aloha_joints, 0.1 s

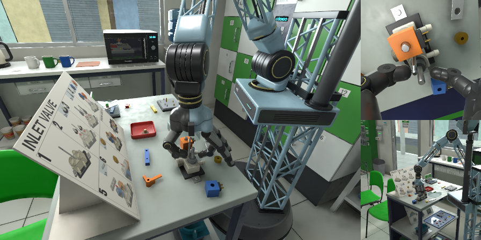R joints -13 33 43 117 -26 45 -107, 414 422 62, -10 -1 -100, -100 1 10, 29, tips 0 -28 157, 30 109 169, 0 25 160, -30 106 170. Torso joints 492. Camera 445 834 427, 2 -86 -50, -100 -4 2
[-0.232, 0.579, 0.757, 2.043, -0.456, 0.778, -1.872, 0.19, 0.000, -0.028, 0.157, 0.030, 0.109, 0.169, 0.000, 0.025, 0.160, -0.030, 0.106, 0.170, 0.492]

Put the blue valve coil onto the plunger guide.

[-0.194, 0.532, 0.811, 2.023, -0.413, 0.847, -1.923, 0.31, 0.000, -0.039, 0.161, 0.030, 0.121, 0.160, 0.000, 0.036, 0.162, -0.030, 0.121, 0.160, 0.492]
